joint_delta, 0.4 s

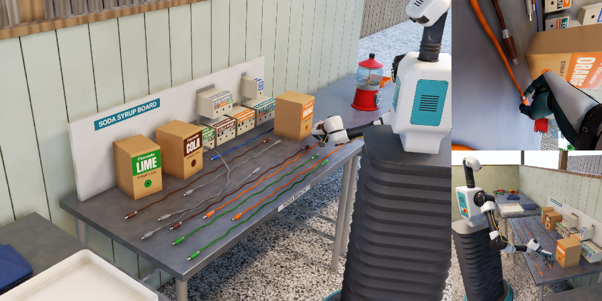R joints -18 37 82 -24 -56 43, 274 -612 13, -31 -60 -74, 88 -48 2, 9, tips 14 30 124, 15 64 126, 6 44 74, -10 40 66, -21 39 59. Torso joints 432. Base. Camera 363 1681 1053, 15 -88 -44, -98 -17 1

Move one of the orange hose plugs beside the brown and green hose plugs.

R500500497500502502491t502510498i501489498m500500500r500500500l500500500 B500500500
